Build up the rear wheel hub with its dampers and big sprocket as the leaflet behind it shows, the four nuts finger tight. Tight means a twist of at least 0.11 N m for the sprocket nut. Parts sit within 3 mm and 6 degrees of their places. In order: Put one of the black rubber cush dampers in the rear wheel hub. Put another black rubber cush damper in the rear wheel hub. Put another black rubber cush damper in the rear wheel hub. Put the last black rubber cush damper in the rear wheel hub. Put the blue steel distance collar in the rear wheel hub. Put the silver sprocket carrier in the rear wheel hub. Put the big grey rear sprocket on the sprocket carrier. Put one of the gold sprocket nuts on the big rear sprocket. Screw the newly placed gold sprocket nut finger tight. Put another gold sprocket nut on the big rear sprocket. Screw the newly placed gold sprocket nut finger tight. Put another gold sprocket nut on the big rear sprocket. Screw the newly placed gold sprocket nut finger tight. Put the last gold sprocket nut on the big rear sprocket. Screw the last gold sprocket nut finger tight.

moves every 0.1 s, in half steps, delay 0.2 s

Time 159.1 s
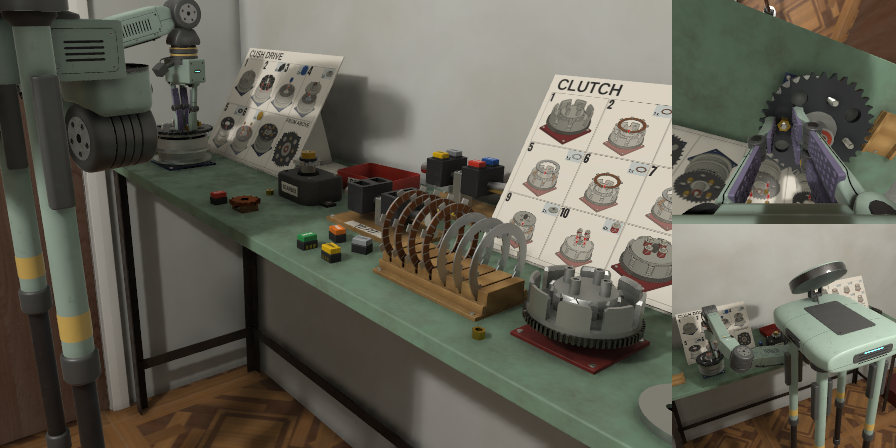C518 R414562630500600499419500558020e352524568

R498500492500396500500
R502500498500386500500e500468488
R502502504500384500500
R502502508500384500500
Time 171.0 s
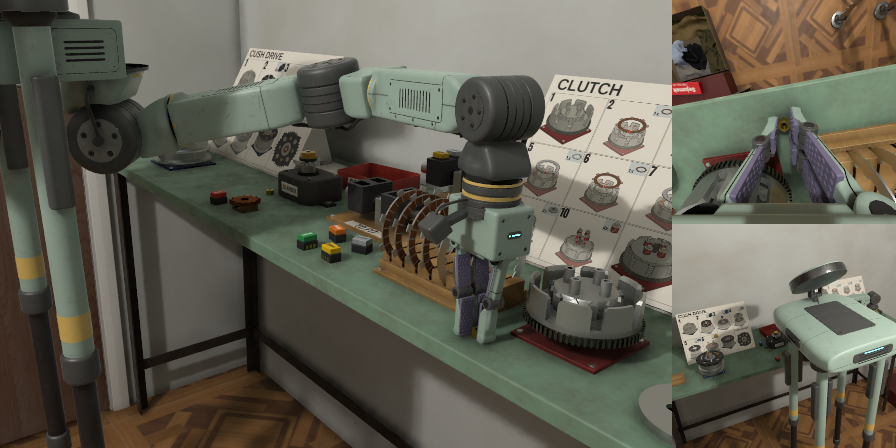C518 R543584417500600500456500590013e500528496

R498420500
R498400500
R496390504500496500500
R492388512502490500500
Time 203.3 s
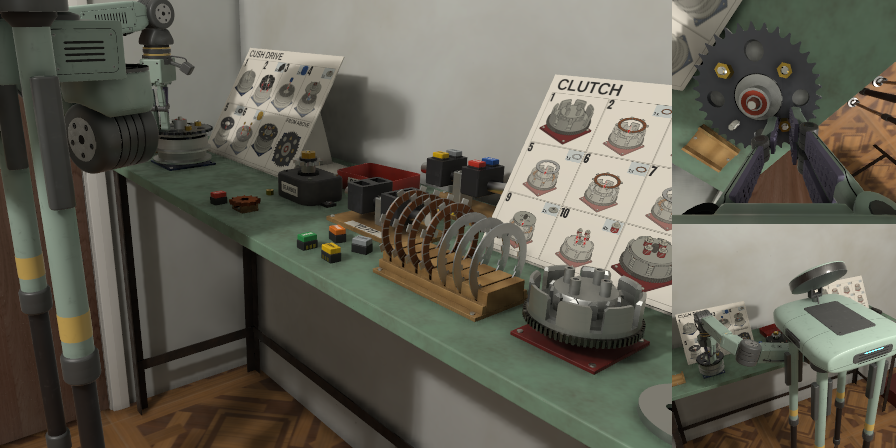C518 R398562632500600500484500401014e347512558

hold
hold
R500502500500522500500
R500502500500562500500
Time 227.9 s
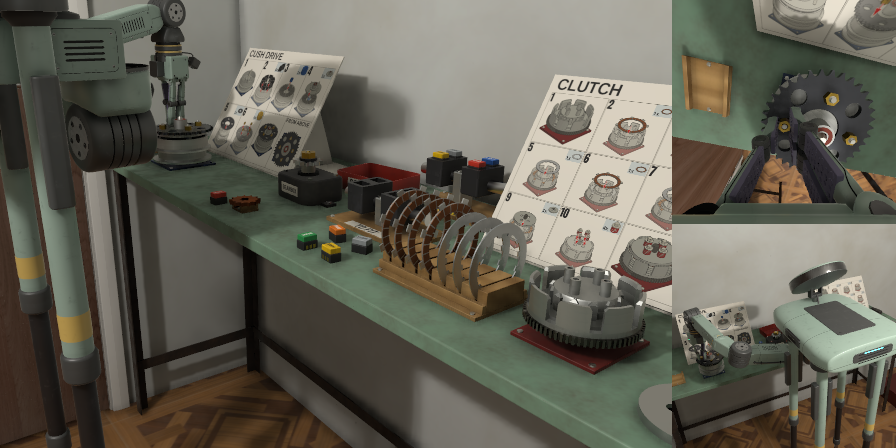C518 R400561648500600500568500426013e356523572

R502500500500622500500
R502500498500620500500e500494498
R502500498500624500500e500486496
R502500498498624500500
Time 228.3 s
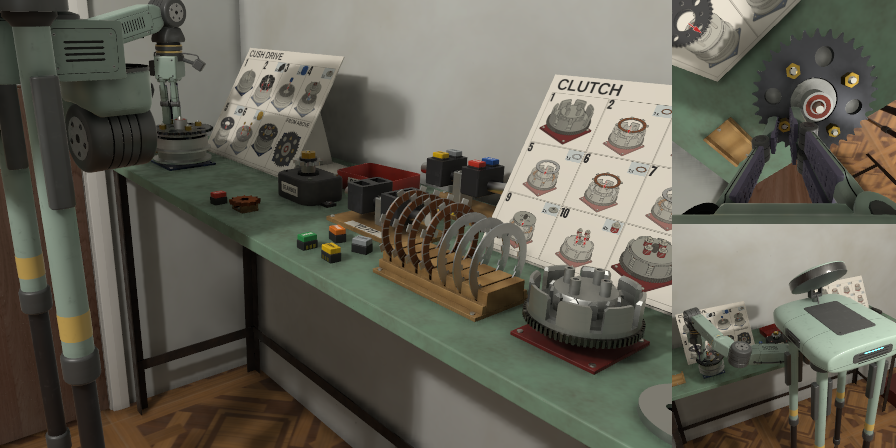C518 R400561648500600500475500403013e357522572

R500500498498624500500
R500500498500622500500
R500500498500624500500
R500500500500622500500
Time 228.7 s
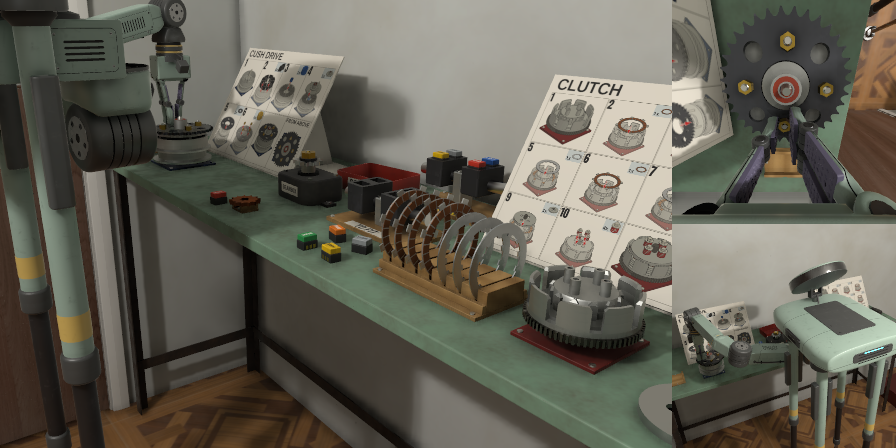C518 R401561648500600500414500449013e357522572

R500500500498596500500
R500500500500546500500
hold
hold
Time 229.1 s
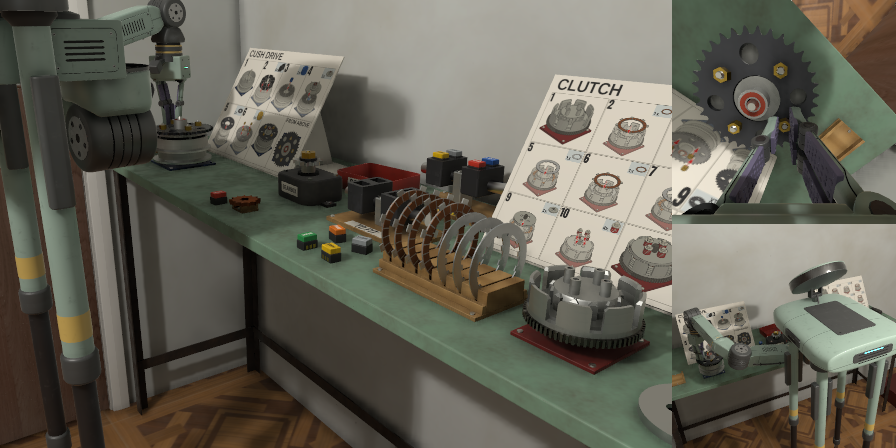C518 R401561647500600500405500533013e356525573

R500500500500500500510
R500500500500500500507
hold
hold
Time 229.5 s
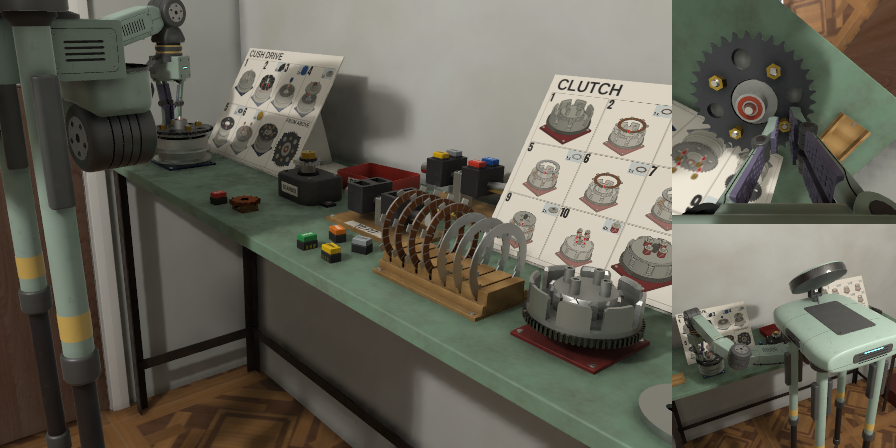C518 R401561647500600500406500535014e356525573

R500500500500492500500
R500500500500452500500e502480496
R500500500500406500500e502460488
R500500500500386500500
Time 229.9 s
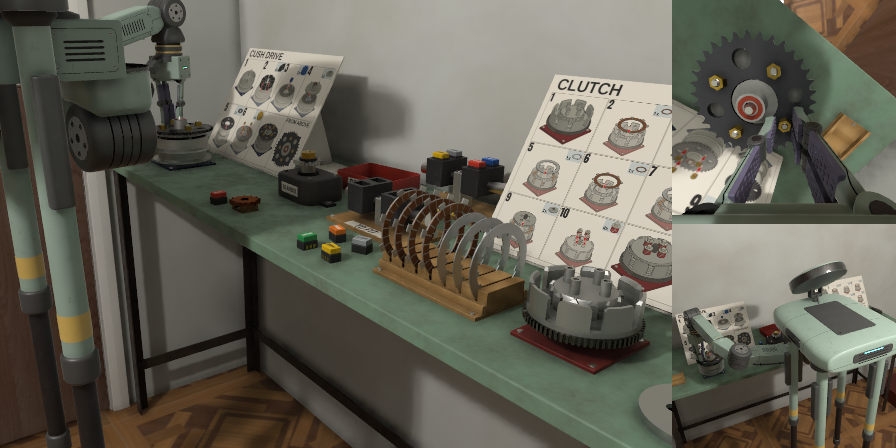C518 R401561647500600500406500533020e356525573

R498500500500380500500
R496500502500380500500
R494498504500380500500
R494500502500380500500
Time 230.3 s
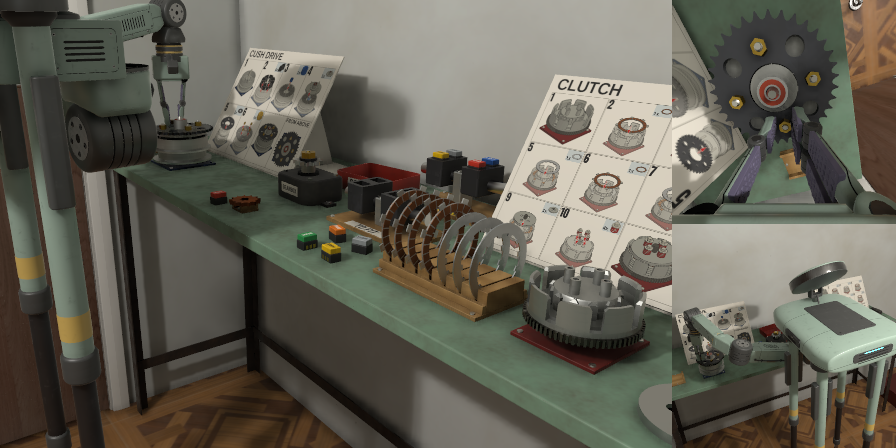C518 R401561647500600500409500458020e357519571

R494500500500378500500e498490494
R498500498500382500500
R502500496500378500500
R506500498500380500500
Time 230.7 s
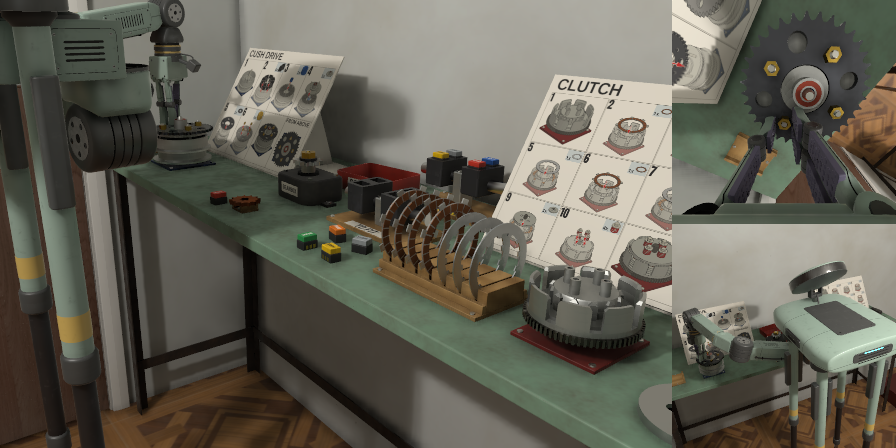C518 R399561648500600500474500404020e357516570

R508500502500380500500
R508500506500380500500e510490502
R504500508500380500500e506506506
R498500506500380500500e500510504
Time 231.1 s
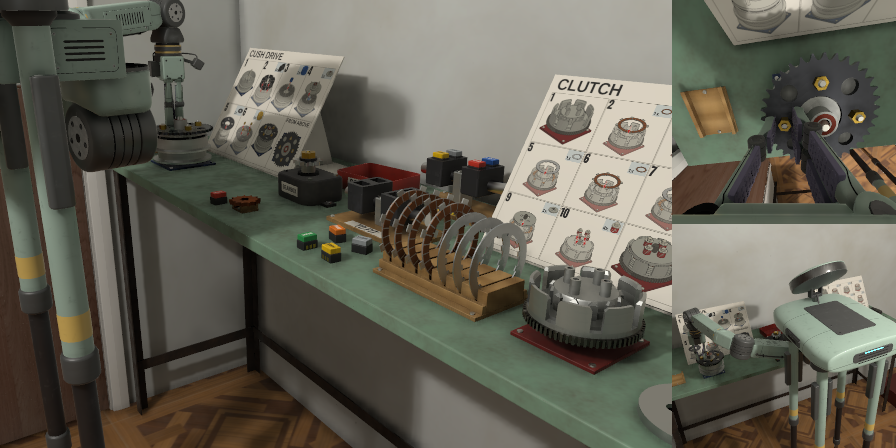C518 R400561648500600500558499419020e358512569

R496500502500380500500
R496500496500378500500e494500496
R498500492500380502500e494502496
R500500494500380500500e494498494
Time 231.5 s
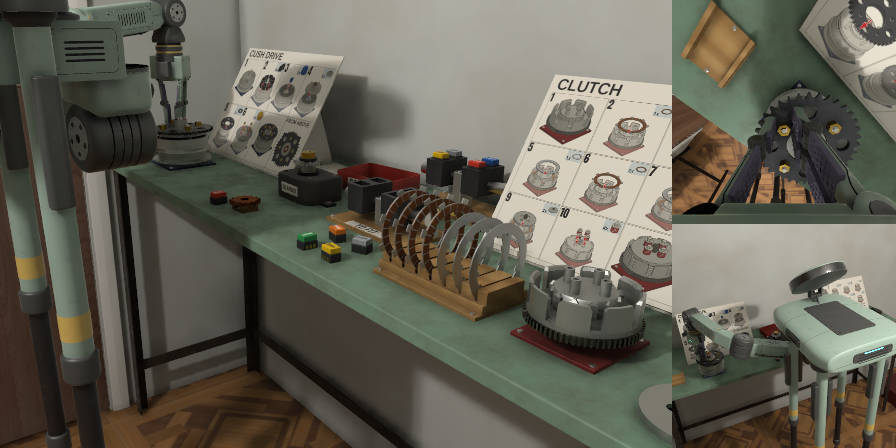C518 R400561649501600500600499493020e359512569

R502500496500382500500e496504498
R500500498500382500500
R502500498500380500500e500496498
R502498500500380500500e498504500
